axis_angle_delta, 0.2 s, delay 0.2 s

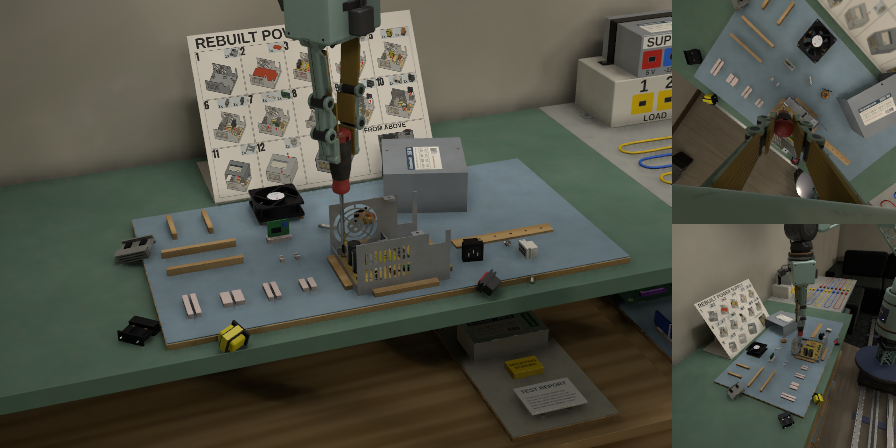R 839 615 216, -2 1 -100, 14 -99 -1, 30. Base. Camera -223 1558 816, 67 -59 -46, -67 -74 -3

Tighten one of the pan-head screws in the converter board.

position: 0.0 0.2 0.0; rotation: 0.00 0.00 1.00 38.8; gripper: 2.1
base: 0.0 0.0 0.0
